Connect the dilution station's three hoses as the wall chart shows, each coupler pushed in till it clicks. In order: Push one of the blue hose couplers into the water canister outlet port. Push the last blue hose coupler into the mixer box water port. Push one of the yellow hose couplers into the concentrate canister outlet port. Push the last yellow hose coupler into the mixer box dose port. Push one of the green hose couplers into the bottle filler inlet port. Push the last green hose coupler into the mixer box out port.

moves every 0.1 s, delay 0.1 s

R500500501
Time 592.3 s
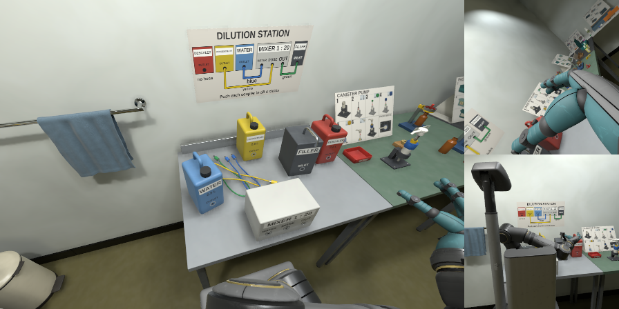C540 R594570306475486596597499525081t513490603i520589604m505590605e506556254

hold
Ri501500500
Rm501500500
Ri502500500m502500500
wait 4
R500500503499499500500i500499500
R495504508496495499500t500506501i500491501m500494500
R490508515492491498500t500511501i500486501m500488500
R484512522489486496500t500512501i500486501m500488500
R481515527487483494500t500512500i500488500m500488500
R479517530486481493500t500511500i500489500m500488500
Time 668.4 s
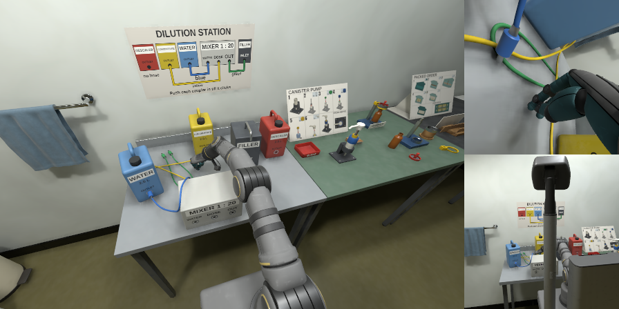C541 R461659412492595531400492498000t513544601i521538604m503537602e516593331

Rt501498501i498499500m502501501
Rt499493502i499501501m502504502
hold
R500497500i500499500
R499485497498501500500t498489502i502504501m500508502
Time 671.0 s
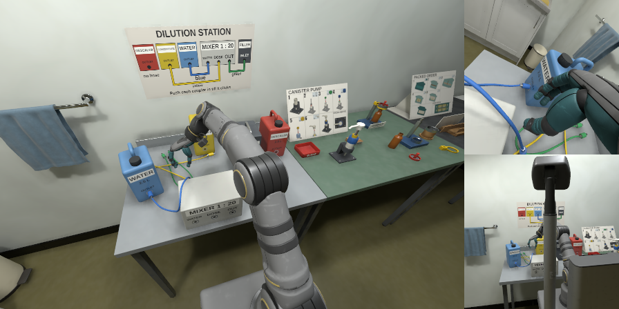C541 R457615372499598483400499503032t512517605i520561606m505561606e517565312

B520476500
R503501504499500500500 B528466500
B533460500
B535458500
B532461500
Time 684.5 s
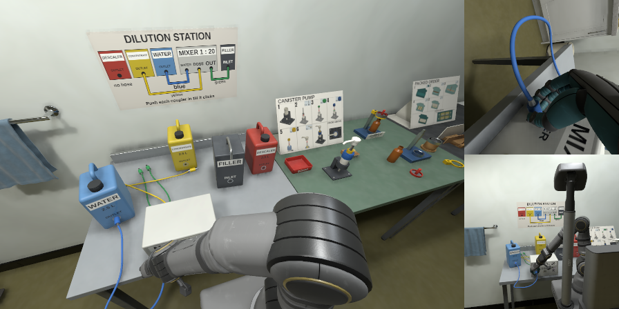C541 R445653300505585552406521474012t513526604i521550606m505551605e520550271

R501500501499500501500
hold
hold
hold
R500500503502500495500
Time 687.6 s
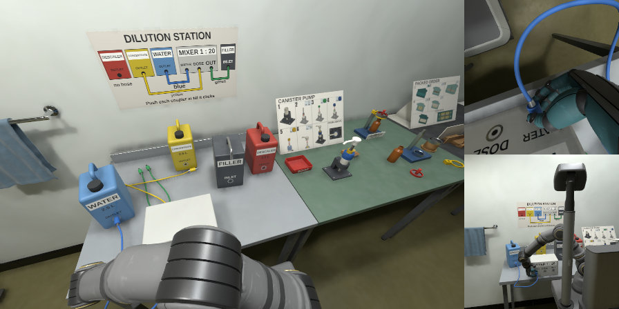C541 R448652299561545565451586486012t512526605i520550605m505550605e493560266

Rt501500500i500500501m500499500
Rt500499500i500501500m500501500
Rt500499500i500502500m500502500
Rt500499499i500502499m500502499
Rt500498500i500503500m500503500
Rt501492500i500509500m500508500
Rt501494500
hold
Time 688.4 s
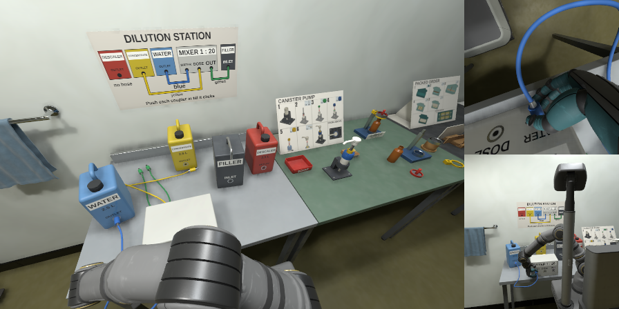C541 R449652298561545565451586486022t512521605i521555606m505556605e493560266

hold
hold
hold
R497496495i499500500
R490490485
R483478479500503503500
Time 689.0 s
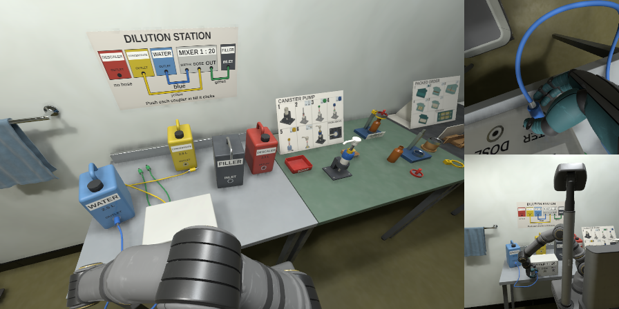C541 R448651298561545565451586486031t513517604i520561606m505561605e493560266

R478464481499508506500
R476452490498513510500
R475446499497517512500
R476447511497519514500
R478451523497519514500
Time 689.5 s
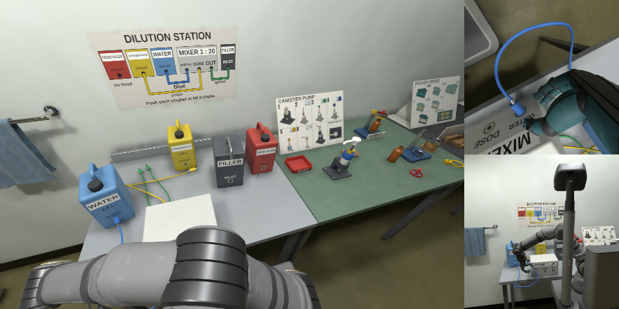C541 R439636292564553555440580492031t513517604i520561606m505561605e495559266

R483458535498519514500
R489464546499519514500
R496470554500519514500
R502476560501519515500
R508481564502519515500
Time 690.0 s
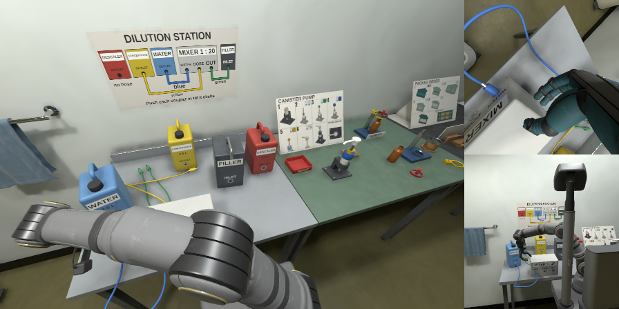C541 R433622306565567537426567508031t513517604i520561606m505561605e497558271

R513487565502519514500
R515492564503519513500
R516495561503517512500
R515497554503515511500
R513498545503512509500
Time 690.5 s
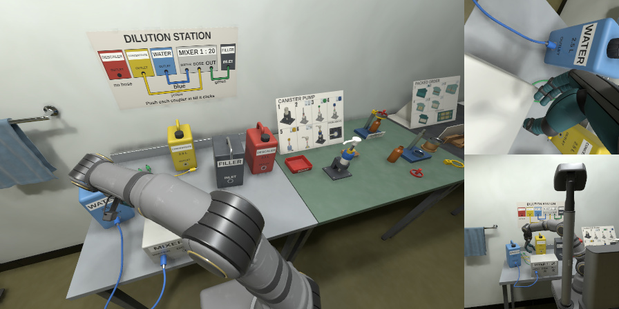C541 R438618330559577523420552529031t513517604i520561606m505561605e499557277

R510498532503509507500
R506499519
hold
hold
hold
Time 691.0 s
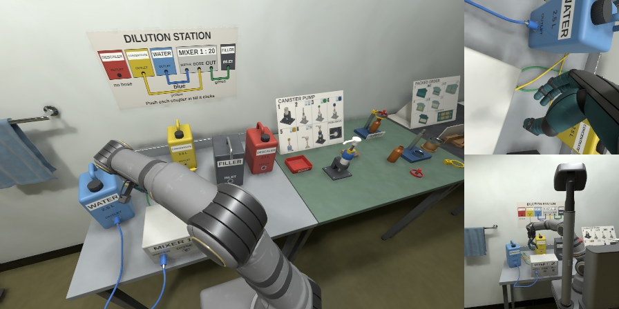C541 R440618340555581520420545539031t513517604i520561606m505561605e500557280

hold
B501501500
B508505500
B521513500
B531520501
B534523501
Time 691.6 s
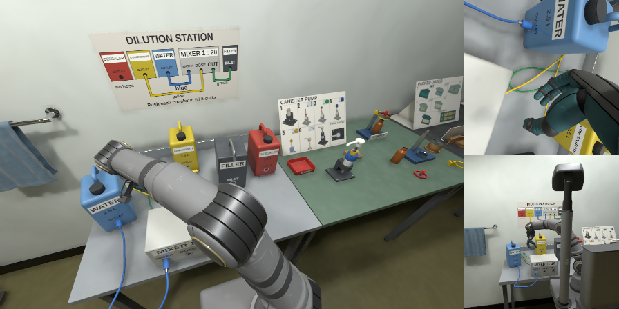C540 R437618346555581520420545539031t513517604i520561606m505561605e499558285

B529519501
B517510500
hold
hold
hold
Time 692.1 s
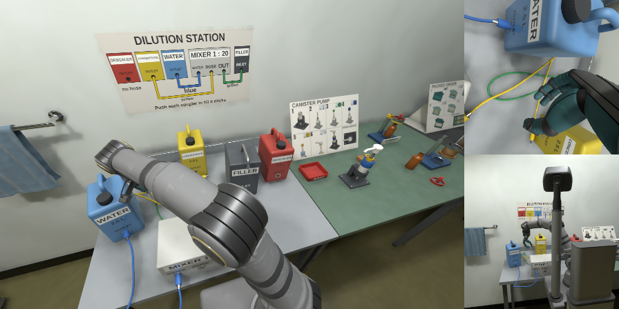C541 R439620342555581520420545538031t513517604i520561606m505561605e499560281

hold
hold
hold
R501505510501504503500t500504500i500495500m500497500
R500511521503509506500t500505500i500494500m500496500
R499518532504514509500t500505500i500494499m500496500
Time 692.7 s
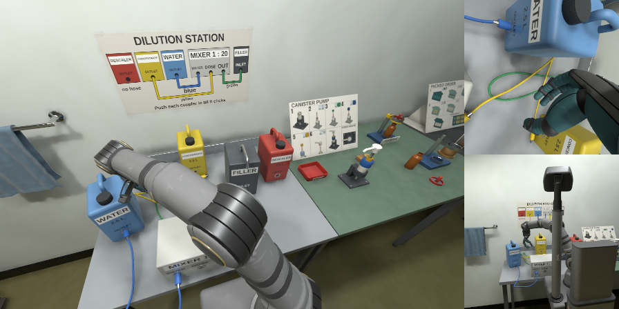C541 R438621343555581520420545539030t513518604i520560606m505560605e499560282

R498522538506517511500t500505500i500494499m500496500
R498524542507519512500t500504500i500494500m500496500
R499525544508519513500t500504500i500496500m500496500
R499525544509520513500t500504500i500496500m500496500
R499525544510520512500t500504500i500495500m500496500
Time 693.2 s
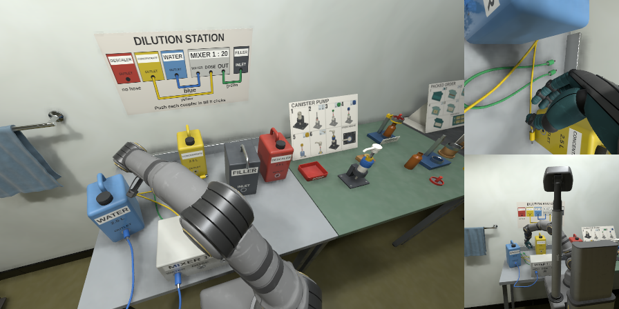C541 R437629356547587514425531559015t513525604i520551605m505554605e494564286

R498525544510520511500t500504500m501496500
R498526544511519511500t500505500i500495500m501496500
R498526544512519511500t500505500i500495500m500496500
R498526543512519510500t500505500m500495500
R498525541512519509500t500505500m500495500
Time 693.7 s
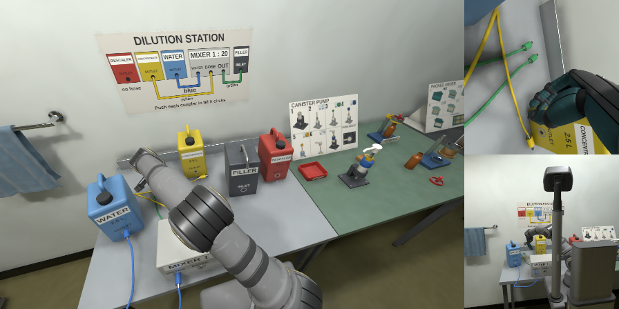C541 R436640374537592515441511580003t513531605i520545606m506548605e487572291

R498525538511517507500t500505500m500495500
R498531532510515506500t500505498i499496499m500498499
R499537525508511505500t501513495i498493497m499495497
R499538516506507503500t501511496i498494498
R500534509t500504499i500498499m500499500
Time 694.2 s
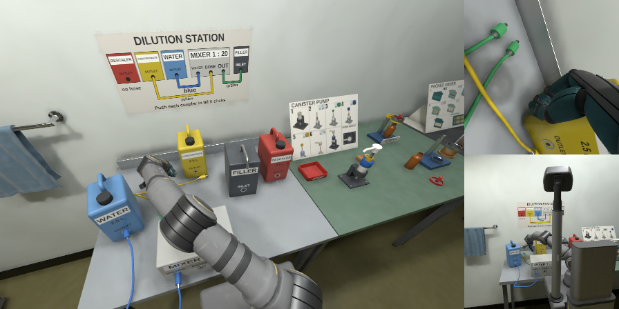C541 R434651388533593519461495592000t513536604i520541605m505543605e478586296

R500527504
R501521501
R504513496t501504499
R506506492t501504499
R510502486t501504499
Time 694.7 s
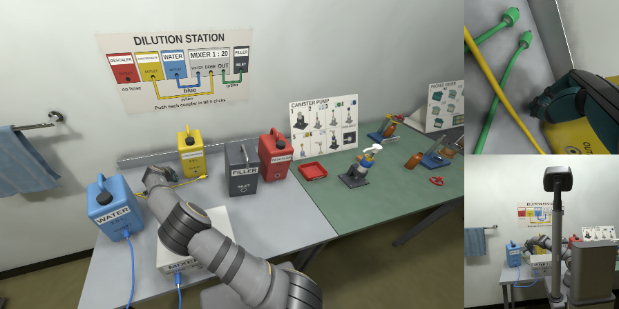C541 R434662390532592521464491593000t512535605i520540605m506543605e476593297

R512500482i500501500
R514500480t501503498
R515500478t501508497i499496498m499497498
R515500478t502516494i498492497m499494497
R515500478t503521491i496490495m499491495
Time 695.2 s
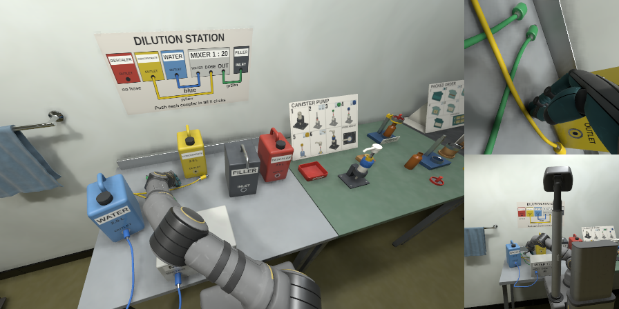C541 R438663383532592522464491593000t512535604i520539605m505543605e475588290

R514499480i496492496
R513498483
R512490491
R513480498
R520471502
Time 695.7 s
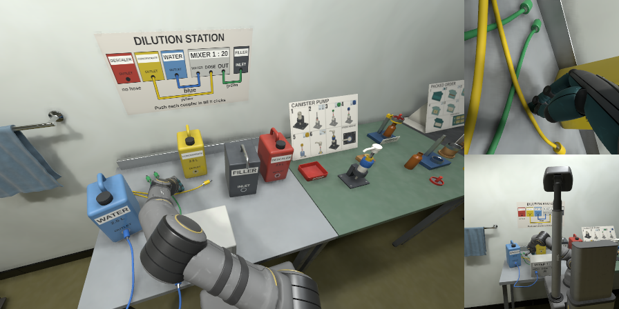C541 R443662376532592522464491593000t513540603i521537604m505542604e476582283

R530467503500501500500
R540470503500504500500
R547476504500507500500
R548483505499509500500t501504499i498501500m500498499
R546487506499510500500t501498500i500503501m499501500
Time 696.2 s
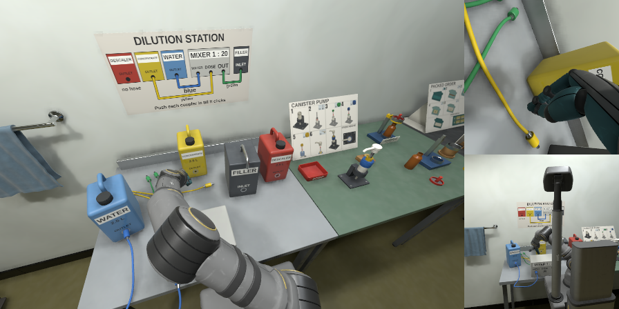C541 R455651377532592521466491594000t513540603i521537604m505542604e483573281

R540490505499509500500t501497500i500503501m499501501
R532493504500507500500t501500499m499499500
R521495503
hold
R505499501
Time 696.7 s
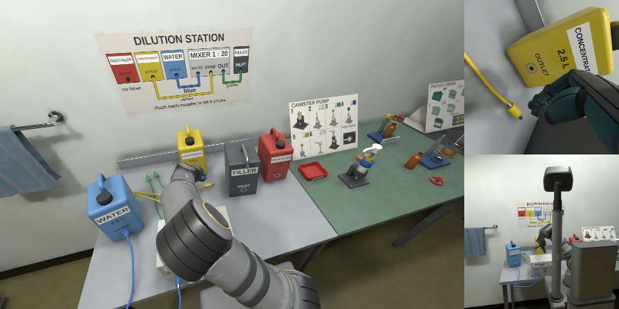C541 R469647378534593517477491597000t512538603i521541605m504544605e487568281

hold
hold
hold
R500500502500498500500t501499500i500501501m500500499
R498500504500497500500t501490501i501509501m500508500
R497501505500495500500t500481501i502517501m501516500
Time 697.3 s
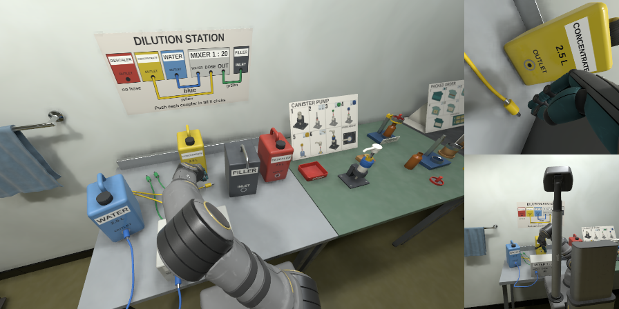C541 R471647379534592517476491597000t512537603i521542606m504544605e487568281

R497501506500494500500t500480501i500519500m501517501
R496502505500494500500t500486500i501514499
R497501505500494500500t500494500i499508499m500505500
R497501505500494500500
R497501505499495500500
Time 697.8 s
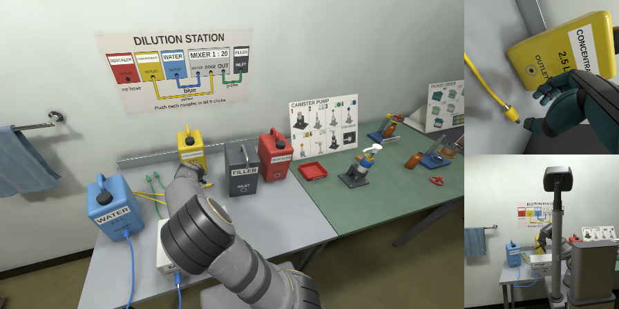C541 R469648381533592520469491595032t513517604i522561606m505561606e488568283

R498501504499496500500i499500500
hold
hold
hold
hold
R503510501
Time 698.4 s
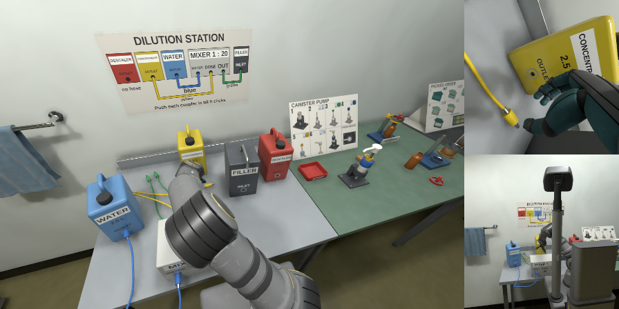C541 R468648382532592520465492593032t513517604i520562606m505562605e489568285

R506520502501500500500
R508528502
R508530502
R507528502500499500500
R506524502
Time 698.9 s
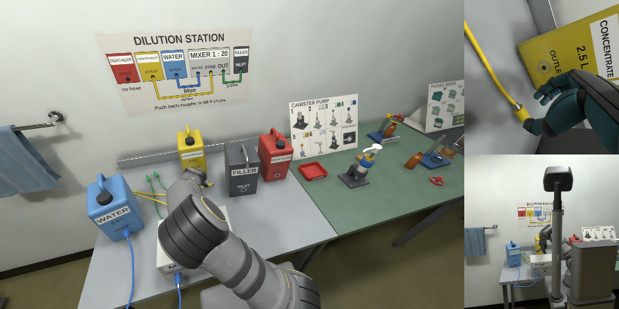C541 R470656382532592521465491593032t513517604i520562606m505562605e485571285

R505519502
R504515501
R503509501
hold
hold
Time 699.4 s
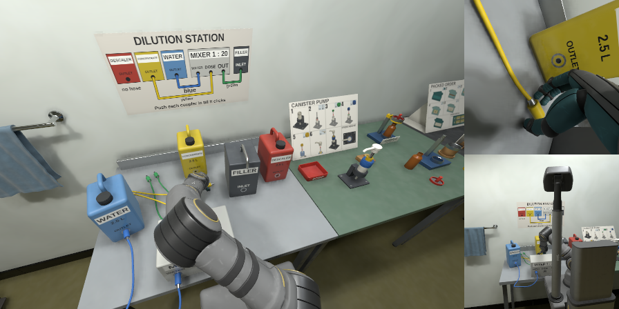C541 R471663383532592521464491593032t512517604i520562606m505562605e482575287

Rt501500501
hold
R502502501
R502502501t501502501i500495500m500497500
R502501501t501505500i500493500m500495500
Rt501506500i500493500m500495500
R502500501t501507500i500493500m500495500
Rt501506500i500492500m500495500
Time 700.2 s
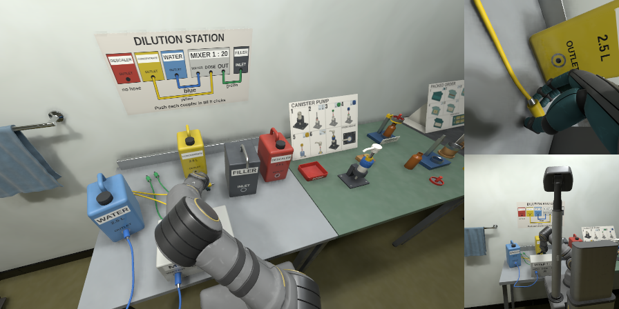C541 R471663383532592521464491593024t512520605i520556606m505557605e482575287

Rt500505500i500492499m500495500
Rt500506500i500493499m500495500
Rt500501500i499497499m500495500
Rt501506498i499495498m500498499
Rt501514495i498491497m500495497
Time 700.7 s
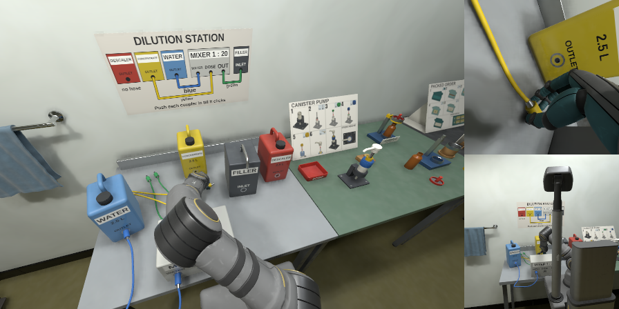C541 R471662383532592521464491593014t512524606i521551606m505551606e482575287

Rt502522492i498488496m500493496
Rt502523492i497487496m500491496
R501499500i497487495
R498490500499499500500t503522492
R496480499497496499500
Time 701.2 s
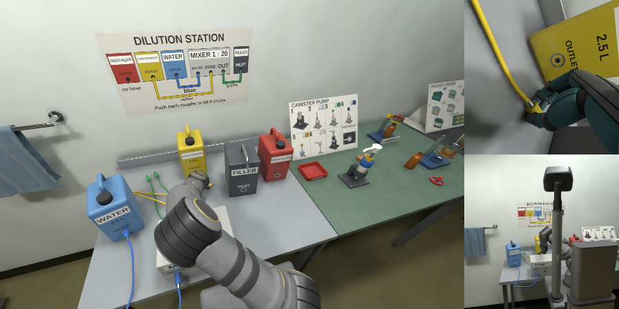C541 R471662383532592521464491593012t512526605i520550606m506551605e482575287

R494478499494491497500t503516495i498490497m499494498
R494481500491486495500
R494486501488483494500m499494497
R494488502487481493500t503518494i498489496m499493497
R495489502487480493500t503520493i497488495m500492496
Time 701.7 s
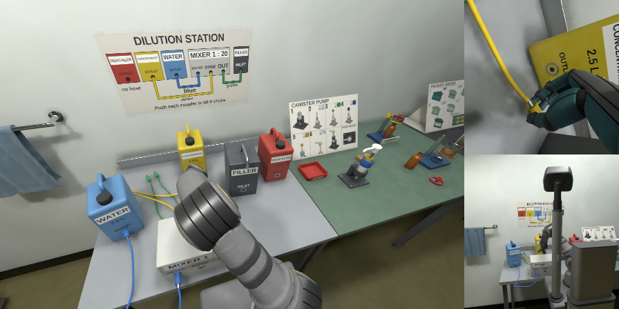C541 R469656382534592517453501588012t512526605i521550606m505551605e492568292

R494490502488480492500t503522492i497487495m500491496
R494492501489480492500
R494494501489480491500t503520493i498488496m499493497
R494495500489480490500t502516495i498490497m499494498
R494496500489480489500
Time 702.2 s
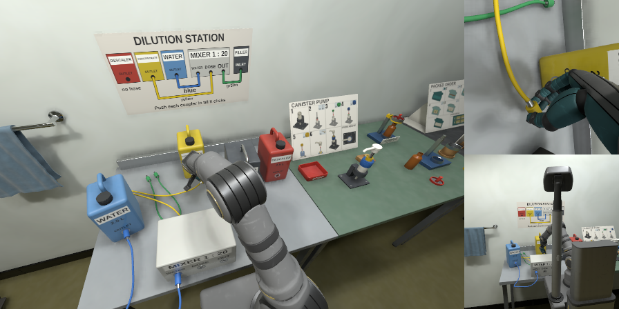C541 R467653382541590513433521571012t512526605i520550606m506551605e502566301

R494496500490479488500
R494496500491480488500i498489496m500494497
R494497500492480488500
R494498500492480487500
R494499500493480487500
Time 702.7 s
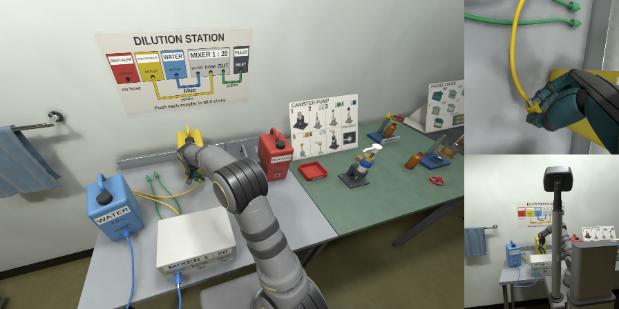C541 R465651382552584514421541547012t513526605i520550606m505550605e504570307

R494500499494480486500
R494501499495480486500
R494503499496480486500
R495504499496480485500
R495505499497480485500
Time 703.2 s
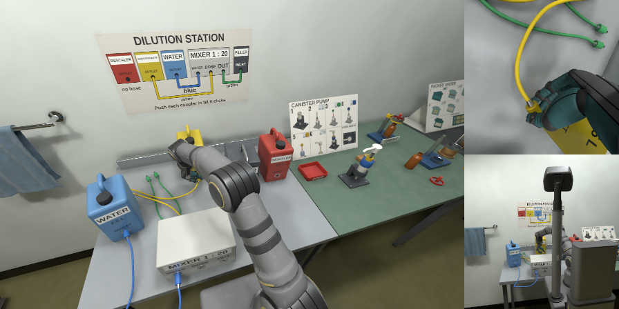C541 R463651382562575523422558521012t513526605i520550606m505550605e500575311

R494506499498480485500
R494507498499480485500
R494507498500480485500
R495507498501480485500
R495507498501481486500
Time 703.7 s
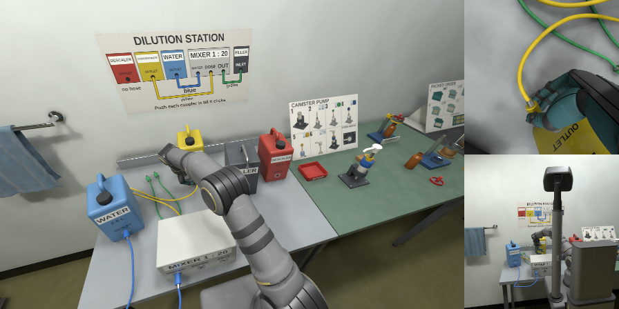C541 R460654382568562539433574499012t513526605i520550606m505550605e496580312

R496506499502483487500
R497505499502485489500
R498505499502488491500
hold
hold
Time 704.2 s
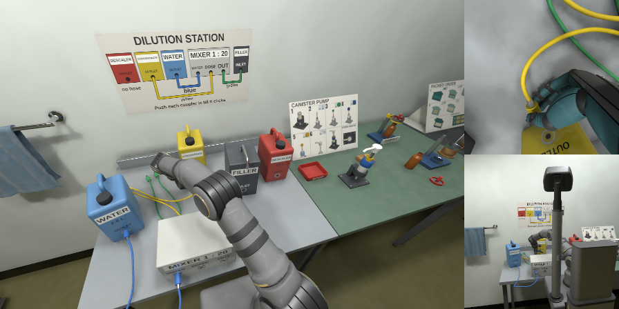C541 R458656382566550556448584487012t513526605i520550606m505550605e492583310

Rt501516495m500496499
hold
hold
hold
hold
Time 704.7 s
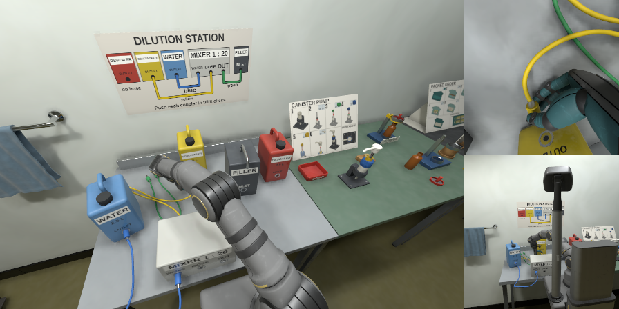C541 R458656382566548558450586486012t512526605i520550606m505550605e491583310

hold
hold
hold
hold
hold
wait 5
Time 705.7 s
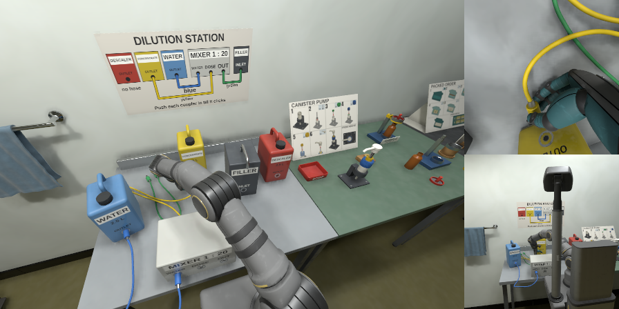C541 R458656382566548558450586486012t512526605i520550606m505550605e491583310

hold
hold
hold
R501498503502495501500
R502496506505491501500
R502495509507487502500
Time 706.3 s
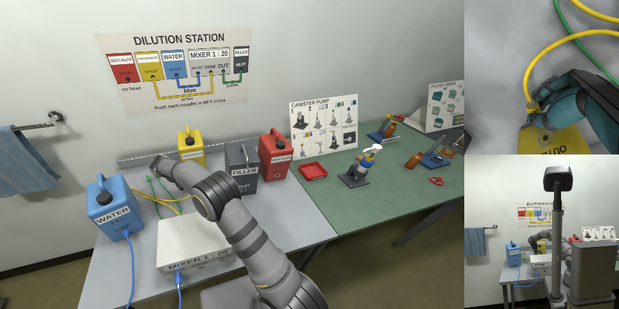C541 R458656383564547560450586486012t512526605i520550606m505550605e491583310

R502495510507487502500
R501496510505490502500
R500497510503493501500
R499498509
R499499508t504516495i499490496m499495498
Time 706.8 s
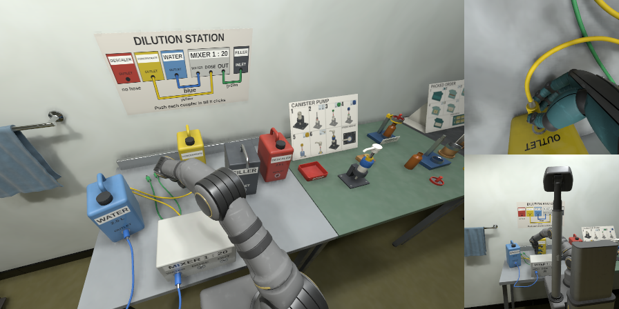C541 R458654387554544572451586485012t512526605i520550606m505550605e494578308

R499499507
R499500506
hold
hold
Rt501517494i496488496
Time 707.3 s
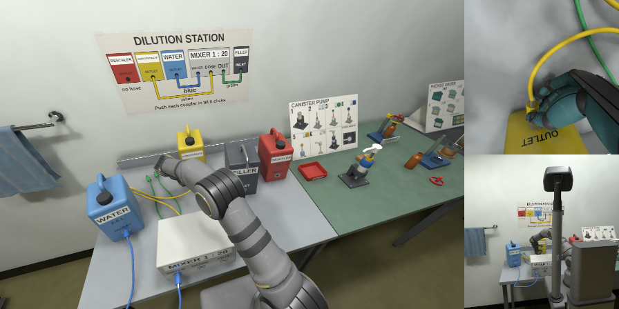C541 R457654389554543572451586485011t514527605i522551606m505549605e493580310

Rt501519493i496487495m500495497
Rt502520492i496486495m500494497
hold
hold
R502499499t501519493i496485494
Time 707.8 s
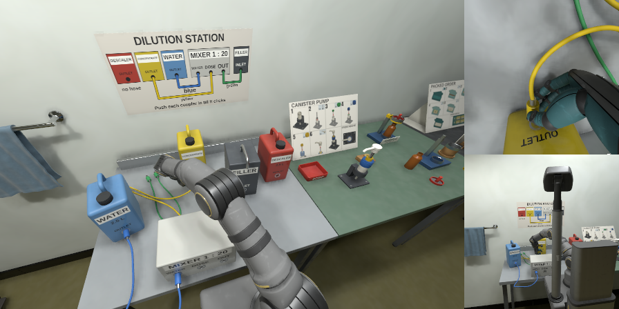C541 R457654389554543572451586485010t514528604i522551606m505550605e493580310

R503499497
R503499496
hold
hold
R501500500
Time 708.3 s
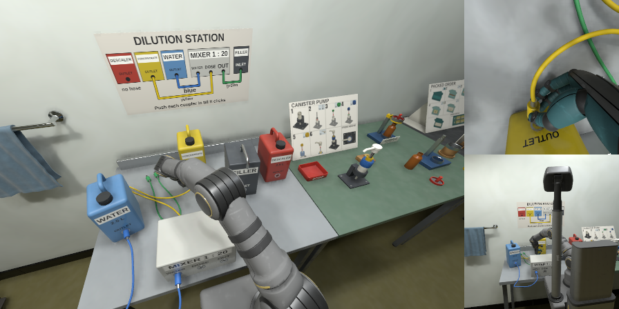C541 R458654388554543572451586485010t511528604i522550606m505550605e494579309

Rt505519493
hold
R500499500
R497497500
R493494500
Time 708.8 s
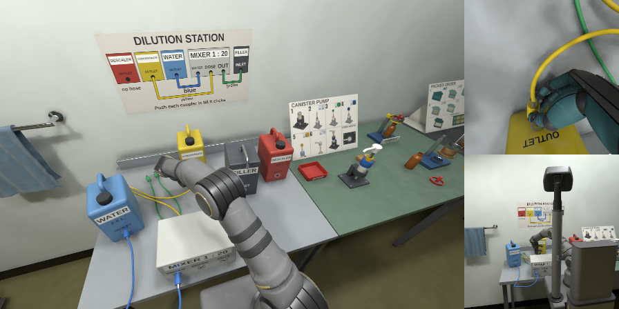C541 R458654388554543572451586485010t511528604i522551606m505550605e494579309

R493495501501500500500
R495496502
R498498504
R500500505
R503501504
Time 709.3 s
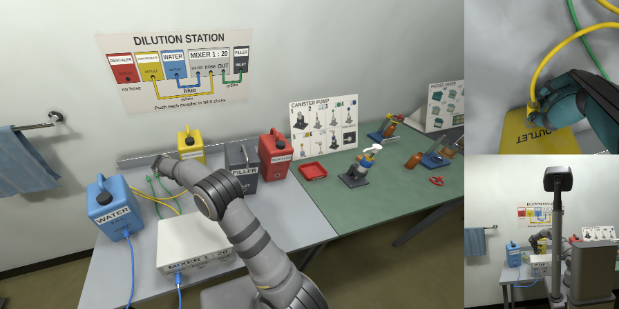C541 R455653388554543573451586486010t511528604i522551606m505550605e493580309

R505502503
R506502503t506519493i496485494
R506503504
hold
hold
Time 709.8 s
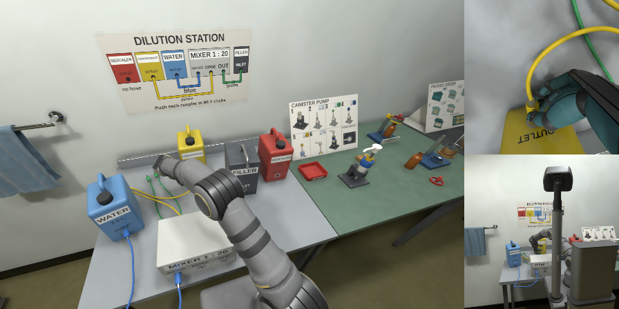C541 R456654389553543573451586486010t513527604i522551606m505550605e493580310

hold
hold
R504499505498499507500
R505499507495497515500
R506498509493495521500t502519493i495484494
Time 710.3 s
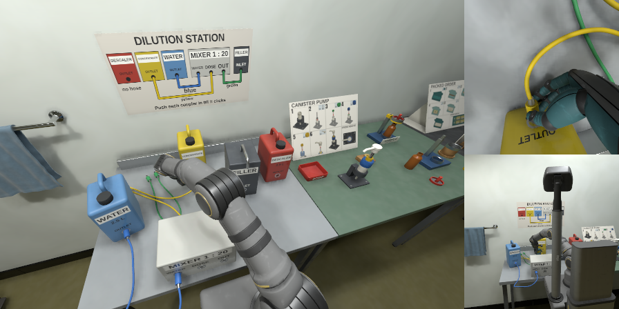C541 R457654390552545573448584485011t515527604i522551606m505550604e494580310

R506498509493494524500
R505497508492496524500
R505496507492498525500
R505497507492499525500
R505497507492500525500t500519493i497482493
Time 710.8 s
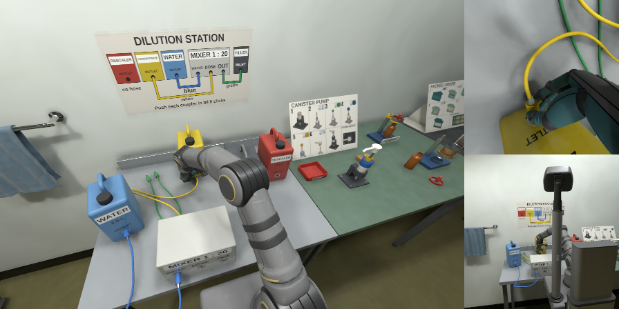C541 R457654391530566569426562473011t515528604i520552606m505550605e506574314

R505497506492500525500
R505497506492500525500
R505497506491500525500
R505497507492500524500
R504498506494500518500
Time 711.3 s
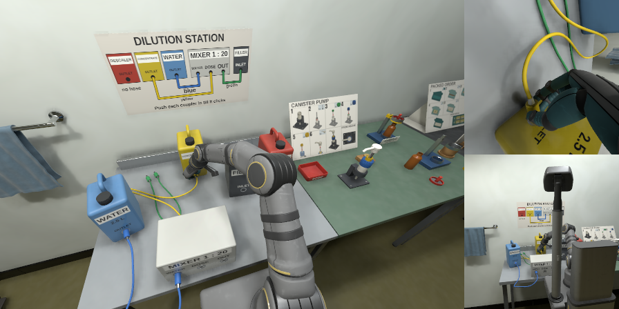C541 R457653392506579561411532467011t514528604i520552606m505550605e521574319

hold
Rt499518493
hold
hold
hold
